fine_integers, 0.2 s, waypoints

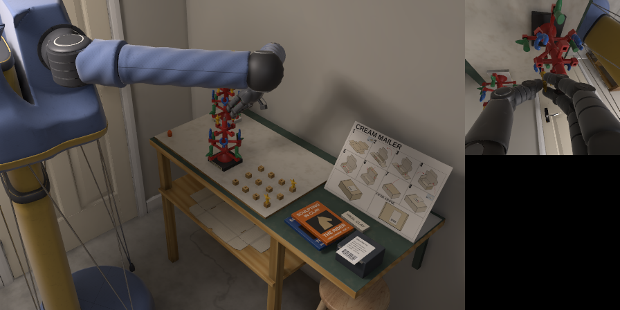R 716 -102 248, -29 52 -80, -95 -24 18, 0, tips 0 -9 176, 15 11 178, -15 11 178. Base. Camera -223 -1682 1300, 42 71 -57, 86 -51 -1
71573,-10155,24840,-21444,17671,8545,0,0,-946,17642,1517,1061,17774,-1517,1063,17770,0,0,0

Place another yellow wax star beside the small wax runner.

71443,-9740,24390,-21386,17636,8617,0,0,151,17145,1517,178,17391,-1517,184,17388,-2,1,-2
